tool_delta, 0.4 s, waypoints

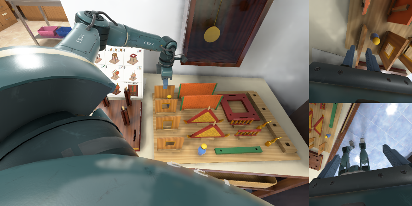R 375 176 29, 0 100 0, 66 0 -75, 110. L 54 504 573, 0 100 0, 3 0 -100, 29. Base. Head 49 49. Camera 630, 0 75 66, 100 0 0

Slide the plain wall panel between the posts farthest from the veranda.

R500500500 L500501527500500500471 B500500500
